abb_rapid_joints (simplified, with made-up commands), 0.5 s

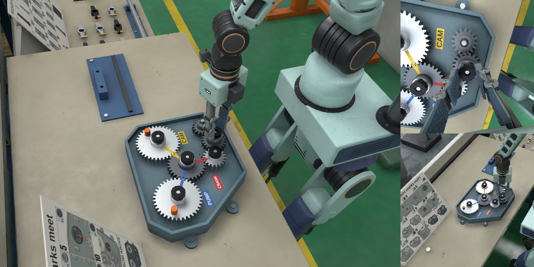R joints -12 9 -19 146 6 26 -127, 298 -32 101, 0 -1 -100, -91 -42 0, 31. Torso joints 405. Base. Camera 605 551 828, -27 -60 -75, -94 34 7
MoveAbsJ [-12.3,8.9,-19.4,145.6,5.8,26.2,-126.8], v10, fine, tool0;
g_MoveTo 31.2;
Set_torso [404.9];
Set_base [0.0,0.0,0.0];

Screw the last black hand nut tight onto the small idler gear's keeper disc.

g_MoveTo 46.0;
